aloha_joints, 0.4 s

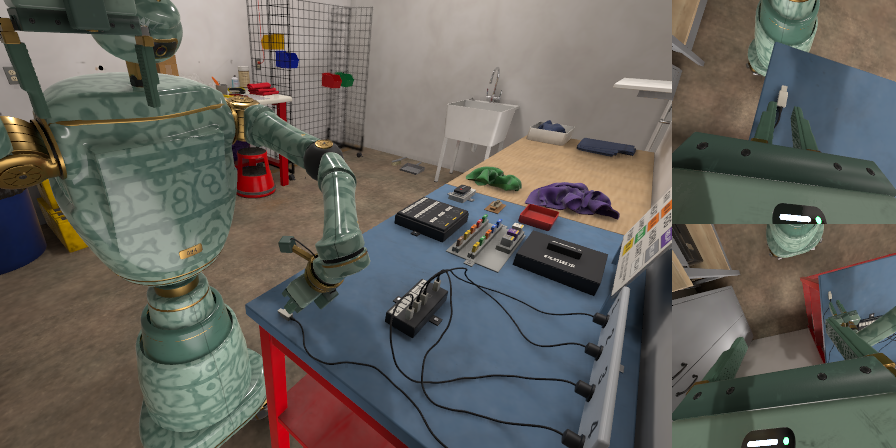R joints 151 33 -99 92 -97 139 -170, 379 -160 454, -1 0 -100, 0 100 0, 110. L joints 91 5 -99 50 158 -125 93, 485 53 55, -54 -3 -84, -6 100 1, 22. Torso joints 316. Camera 882 -292 530, -57 66 -48, 74 67 4
[1.580, 0.088, -1.726, 0.878, 2.764, -2.175, 1.621, 0.20, 2.634, 0.578, -1.730, 1.606, -1.697, 2.425, -2.972, 1.00, 0.316]

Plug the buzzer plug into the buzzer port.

[1.543, 0.115, -1.718, 0.938, 2.698, -2.103, 1.610, 0.27, 2.634, 0.578, -1.730, 1.606, -1.697, 2.425, -2.972, 1.00, 0.316]
